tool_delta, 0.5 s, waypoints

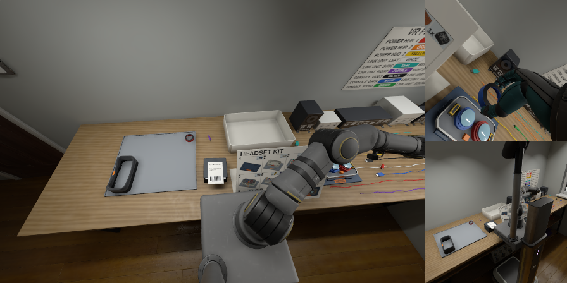R 608 573 353, 0 100 0, -12 0 99, 48, tips 13 9 104, 18 69 105, 3 69 105. Base. Head -5 55. Camera 1543, 0 82 57, 100 0 0

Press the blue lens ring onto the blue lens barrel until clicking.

R481475593500499502485t501520497i500488498m500492498 B500500500
